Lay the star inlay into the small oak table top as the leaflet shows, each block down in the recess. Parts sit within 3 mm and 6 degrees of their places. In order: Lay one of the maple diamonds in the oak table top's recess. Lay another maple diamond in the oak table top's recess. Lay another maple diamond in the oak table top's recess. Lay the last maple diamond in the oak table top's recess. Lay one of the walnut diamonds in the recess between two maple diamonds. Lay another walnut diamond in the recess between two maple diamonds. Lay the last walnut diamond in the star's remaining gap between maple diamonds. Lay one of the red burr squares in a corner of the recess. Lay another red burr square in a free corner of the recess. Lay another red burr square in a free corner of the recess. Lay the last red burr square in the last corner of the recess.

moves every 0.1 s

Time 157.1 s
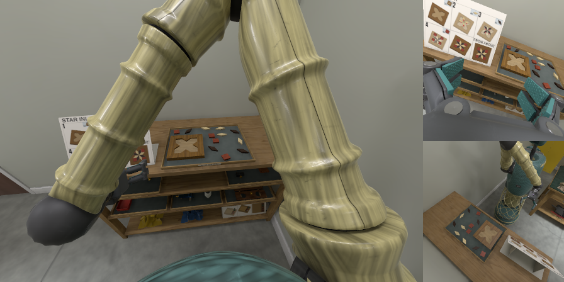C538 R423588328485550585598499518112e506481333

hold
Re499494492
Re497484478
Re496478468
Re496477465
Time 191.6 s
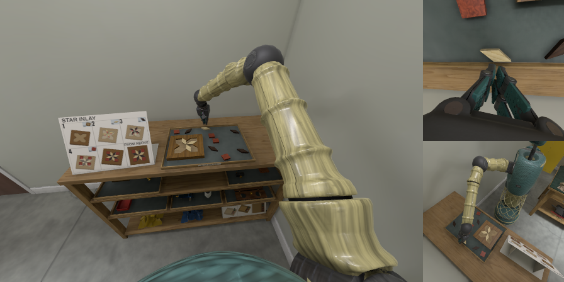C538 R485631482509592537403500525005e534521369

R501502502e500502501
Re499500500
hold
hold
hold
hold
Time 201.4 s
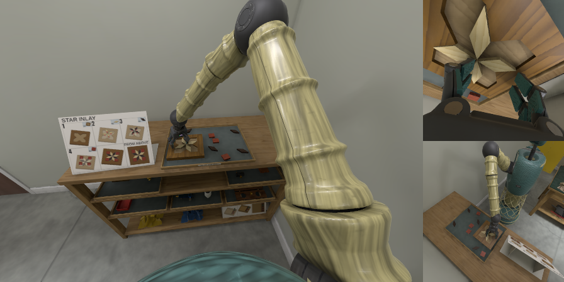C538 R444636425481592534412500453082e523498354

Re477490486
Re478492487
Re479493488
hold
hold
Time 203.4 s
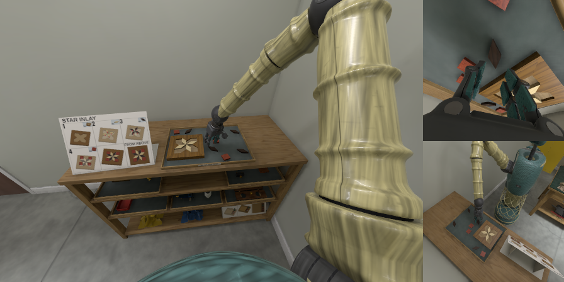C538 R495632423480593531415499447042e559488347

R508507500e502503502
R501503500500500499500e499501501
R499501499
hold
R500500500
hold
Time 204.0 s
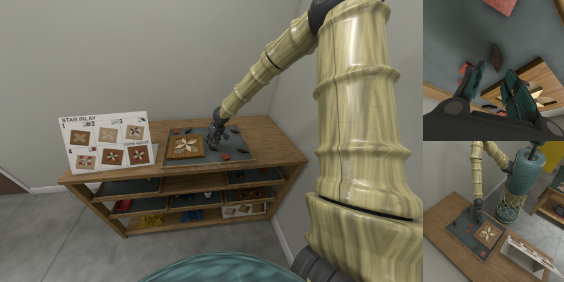C538 R496633422481593530415500447042e560489347

hold
hold
R498507502500501500500
R498515504
R498516504500501500500
R499510501
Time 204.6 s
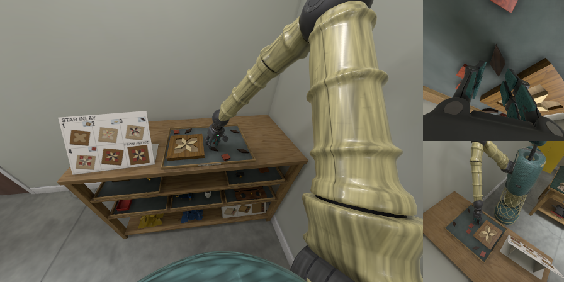C538 R496638424481593531415500448042e557491349

R500505499
R500502499
hold
hold
R500500500500500500460
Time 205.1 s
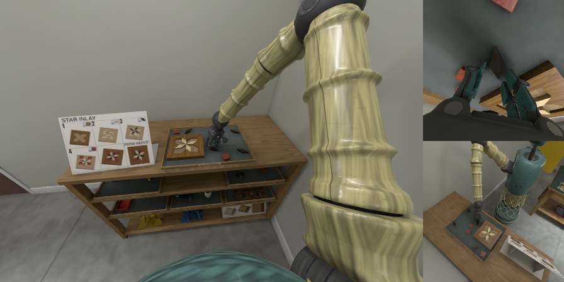C538 R496640424481593531414500448042e556492350

R500500499500500500460
R500500500500500500460
hold
hold
hold
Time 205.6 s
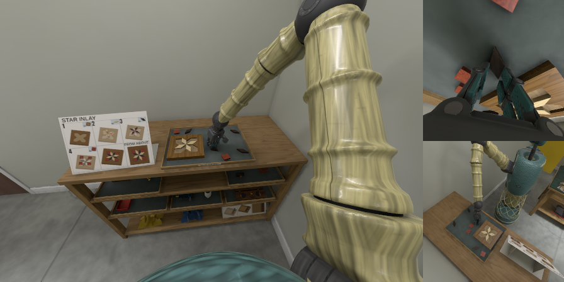C538 R496640424481593531414500448027e556492350

R498493499e499495496
R496485500
R485476502500498500500
R473473504500495500500
R461481506500493500500e496504505
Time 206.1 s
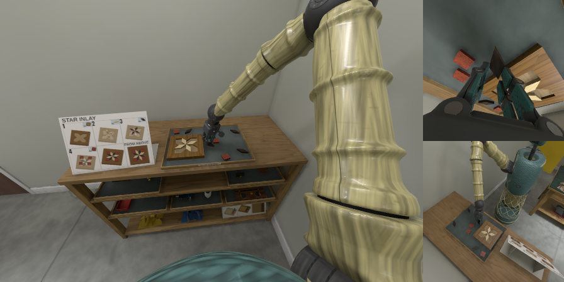C538 R487630425480593530417500444027e559491349

R452491507500492500500e485511511
R447498506500490500500e489521518
R448499506500489500500e495527522
R450500508500490501500e490526521
R449501508501490501500e485526519
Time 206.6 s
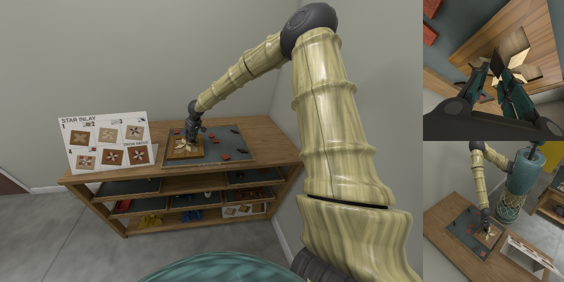C538 R460629429476594525428500430027e552501358

R449502506501490501500e487530520
R455503505500492501500e486528518
R469505505500495501500e486519512
R481506503e488511507
R490504501501499501500
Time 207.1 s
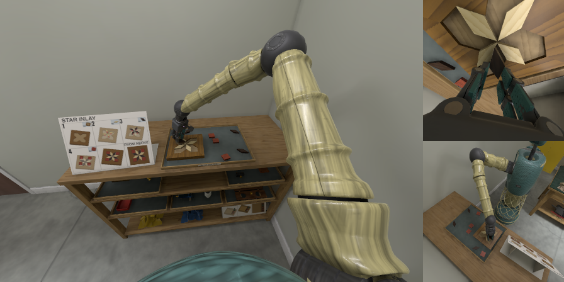C538 R442631432473594522436500423027e545513366

R496504499
R500502500
hold
hold
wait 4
R500503499
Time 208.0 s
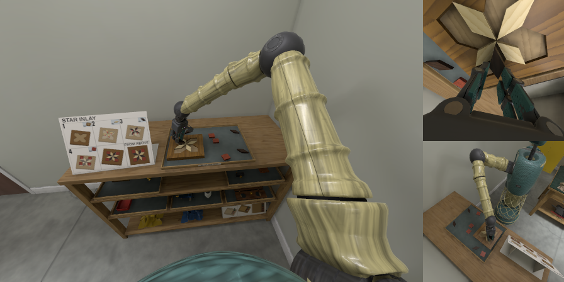C538 R442632432472593523436500423027e544514366

R500505498500501500500
R501505498
R502503498
R502503499
R501503499
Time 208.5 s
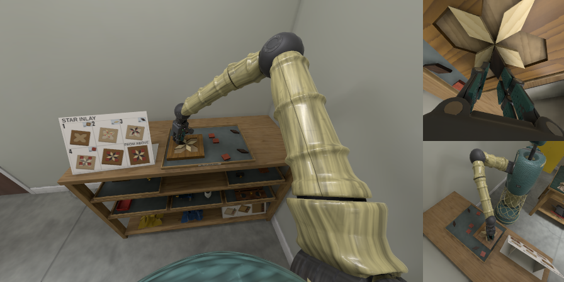C538 R442635431473593523436500423027e544514366

hold
R499501500500500500510
R499500500500500500507
hold
hold
